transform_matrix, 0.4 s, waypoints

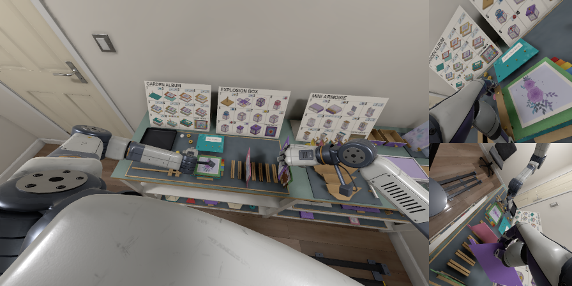R 469 -150 252, 35 7 -93, -25 97 -2, 0, tips 18 43 124, 22 57 126, 7 54 125, -12 50 121, -28 51 109. L 423 268 53, -4 12 -99, -94 -34 -1, 96, tips 15 21 119, 21 -113 120, 4 -111 123, -12 -107 121, -28 -104 102. Base. Head 21 55. Camera 118 26 771, 54 20 -82, 36 -93 0
right matrix: -0.904 -0.247 0.350 0.469 -0.239 0.969 0.066 -0.150 -0.355 -0.024 -0.934 0.252; gripper: 0.000; thumb: 0.018 0.043 0.124; index: 0.022 0.057 0.126; middle: 0.007 0.054 0.125; ring: -0.012 0.050 0.121; little: -0.028 0.051 0.109
left matrix: 0.341 -0.939 -0.037 0.423 -0.931 -0.343 0.124 0.268 -0.129 -0.008 -0.992 0.053; gripper: 0.096; thumb: 0.015 0.021 0.119; index: 0.021 -0.113 0.120; middle: 0.004 -0.111 0.123; ring: -0.012 -0.107 0.121; little: -0.028 -0.104 0.102
base: 0.000 0.000 0.000
head: 0.364 0.958

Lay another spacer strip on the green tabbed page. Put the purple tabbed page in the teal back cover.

right matrix: -0.899 -0.285 0.333 0.464 -0.261 0.958 0.114 -0.138 -0.352 0.015 -0.936 0.253; thumb: 0.018 0.083 0.099; index: 0.019 0.030 0.111; middle: 0.005 0.041 0.118; ring: -0.012 0.048 0.120; little: -0.028 0.052 0.109
left matrix: 0.341 -0.939 -0.036 0.423 -0.931 -0.343 0.124 0.268 -0.129 -0.009 -0.992 0.041; thumb: 0.015 0.019 0.119; index: 0.021 -0.109 0.122; ring: -0.012 -0.106 0.121; little: -0.028 -0.105 0.102
head: 0.363 0.958
